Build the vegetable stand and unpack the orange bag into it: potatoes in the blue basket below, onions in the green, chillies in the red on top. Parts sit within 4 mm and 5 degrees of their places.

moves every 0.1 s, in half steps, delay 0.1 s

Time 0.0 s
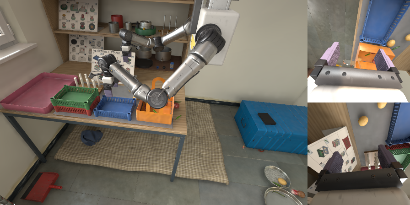C540 R455627536500600500488500401094e516610582 L444633434500600500512500599094e511616397

hold
B500500502
B501500508
B502500516
B503500524
B503500531
B504500539
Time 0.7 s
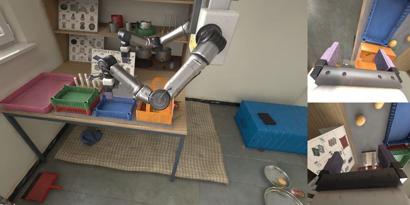C540 R451627527500600500495500400094e509610577 L447633424500600500505500600094e516616392

B505499546
B507499553
B508499559
B508499565
B508498570
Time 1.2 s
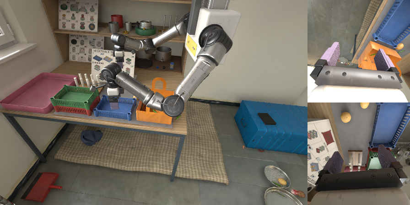C540 R444627500500600500514500401094e490610560 L460633398500600500485500599094e534616380

B509497575
B510497579
B510496582
B510495584
B510494586
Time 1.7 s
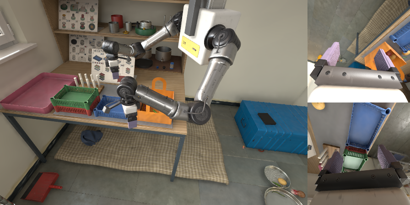C540 R442627464500600500539500408094e470610530 L484632370500600500461500592094e563616371

B510494586
B510493586
B509492586
B509492585
B508492583
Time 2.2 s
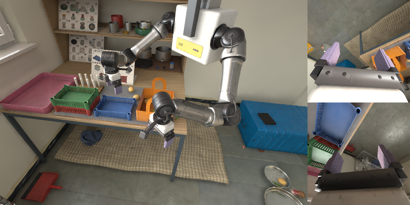C540 R453627420500600500568500427094e458610495 L524633346500600500432500573094e596616372

B506492580
B506492576
B505492571
B504493566
B503494561
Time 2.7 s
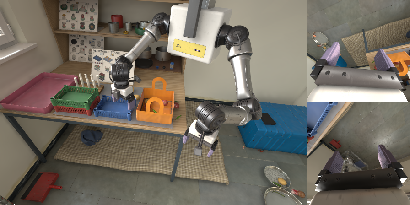C540 R471627393500600500584500446094e457610465 L558633338500600500416500554094e623616383

B503494555
B502494549
B502495541
B501496534
B501497526
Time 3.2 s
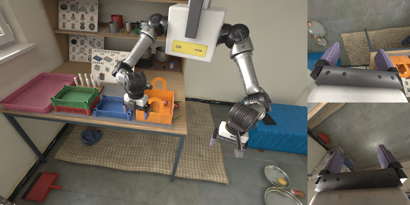C540 R488627377500600500592500462094e460610447 L583633339500600500408500538094e638616394

B501499518
B500499510
hold
hold
hold
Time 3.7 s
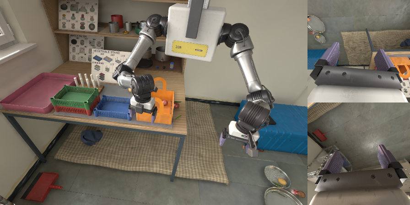C540 R493627374500600500594500466094e462610443 L590633341500600500406500534094e641616397

hold
hold
hold
hold
R496506521500502500490e480502517
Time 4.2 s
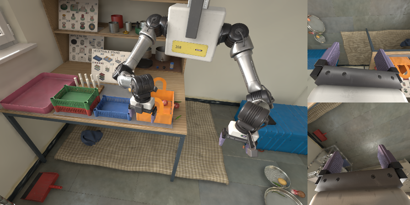C540 R493627374500600500594500466094e462610443 L590633340500600500406500534094e641616397

R491514545500504500500e458502535
R481526573500506500500e434500556
R478532592500510500500e418492573
R477534603500512500500e412480581
R476534606501512498500e414468582
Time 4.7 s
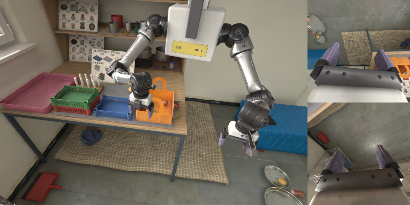C540 R489632390499600499592500461084e445609458 L590633340500600500406500534094e641616397

R475536608503514499500e419464585
R476534609503516499500e435474588
R477534607501518498500e451490594
R477534607501518498500
R476532609501518498500
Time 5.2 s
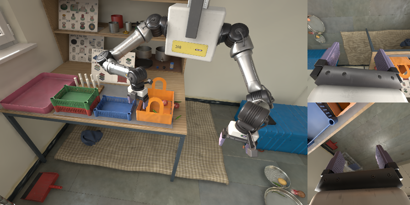C540 R483642421500600500585500447084e429604482 L590633340500600500406500534094e641616397

R477530607500518500500
R477532607502518501500
R476530606502518501500
R476530606500520500500
R476530606500520500500
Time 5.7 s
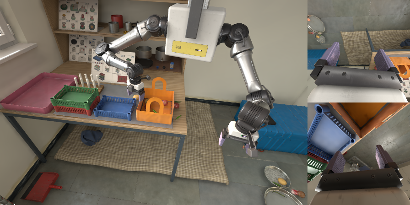C540 R477649446500600500576500435084e422596509 L590633340500600500406500534094e641616397

R477530607501520498500
R477528607501518498500
R476528606500518500500
R476530606500518500500
R477530607500518500500
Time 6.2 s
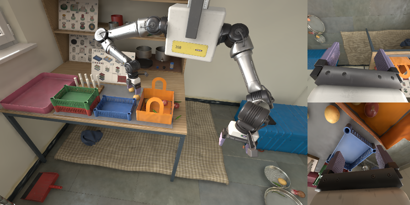C540 R471657474500600500563500423084e418577530 L590633340500600500406500534094e641616397

R477530607500518500500
R477528607500516500500
R476528606502516501500
R476528606503514499500
R476530606501514498500
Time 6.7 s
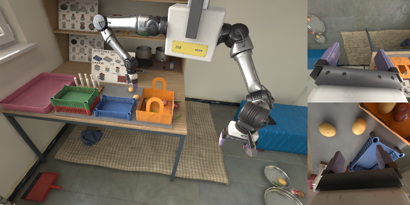C540 R465665502500600500551500414084e418560536 L590633340500600500406500534094e641616397

R478528601500512500500
R481524591500510500500
R485520573500506500500
R488514555500504500500
R495508529
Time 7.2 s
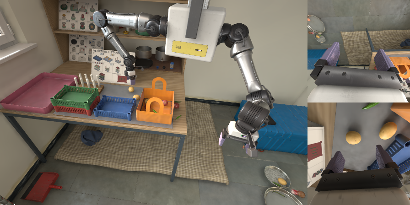C540 R460671525500600500543500410084e418556537 L590633340500600500406500534094e641616397

R497502510
hold
hold
R498528499
R498558499
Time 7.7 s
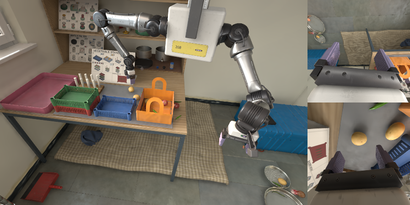C540 R459672528500600500543500410084e418557537 L590633340500600500406500534094e641616397

R501578498
R500580500
R498572499
R498562499
R500546500
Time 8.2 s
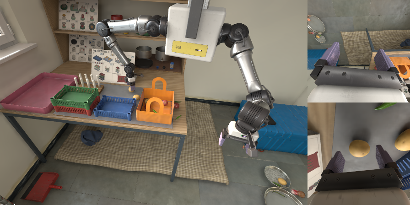C540 R459691528500600500543500410084e421575539 L590633340500600500406500534094e641616397

R502532501
R499516502
hold
R500500500
hold
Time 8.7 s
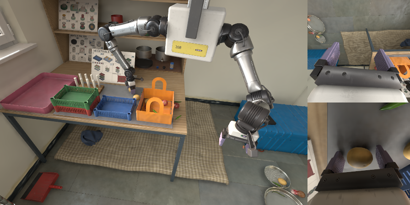C540 R459697528500600500543500410084e422579539 L590633340500600500406500534094e641616397

hold
hold
R500500500502500501463
hold
R500500500500500500500
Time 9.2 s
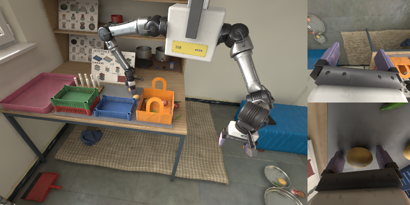C540 R459697528500600501543501410084e422579539 L590633340500600500406500534094e641616397

hold
hold
hold
hold
hold
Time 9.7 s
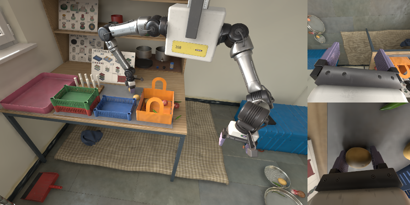C540 R459697528500600500543500410057e422579539 L590633340500600500406500534094e641616397

hold
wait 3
R500478500
R499454497
R496432485500492500500
R496424469500482500500
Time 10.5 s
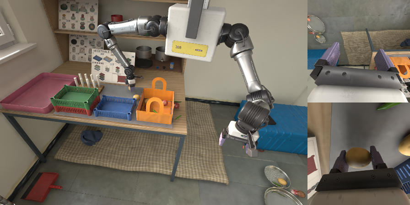C540 R459687526500600500546500411057e420572538 L590633341500600500406500534094e641616397

R494434436500468500500
R491452411500456500500
R490466394500448500500
R490474390500442500500
R490482390500438500500
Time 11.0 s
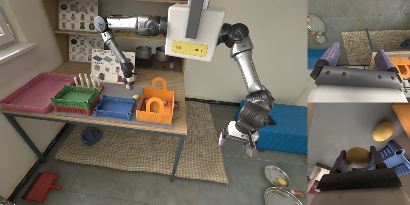C540 R457676504500600501576501435057e418566536 L590633340500600500406500534094e641616397

R490488390500436500500
R489498389498436499500
R490510392498440499500
R491536406500448500500
R494562428500456500500
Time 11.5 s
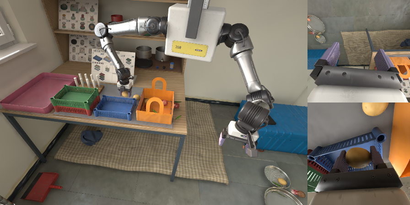C540 R454678477500600500598500483057e419580529 L590633340500600500406500534094e641616397

R497578458500470500500e514572462
R498578486499484502500
R498560499
R501542503
R499520502
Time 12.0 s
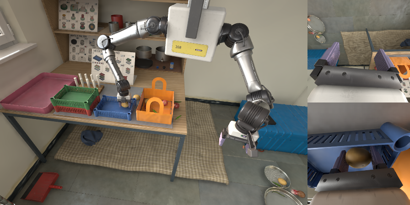C540 R454696471500600500600500497057e422594523 L590633340500600500406500534094e641616397

hold
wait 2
R500500500500500500515
R500500500500500500512
hold
R500500500
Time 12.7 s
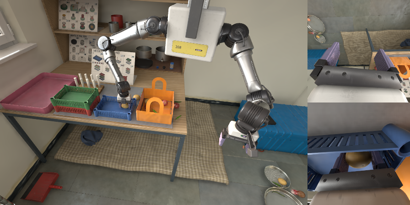C540 R454696471500600500600500497060e423595523 L590633340500600500406500534094e641616397

hold
hold
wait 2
R500476500500500500508
R502450501
R501426507496494500500
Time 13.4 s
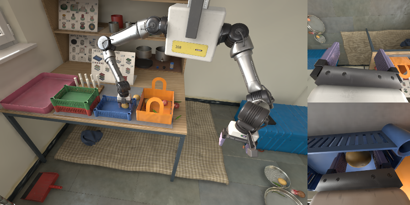C540 R454693471500600500600500497069e421592524 L590633340500600500406500534094e641616397

R505416521491488500500
R517428551483478498500
R529450580475468496500
R536472590470462494500
R535482587470460494500
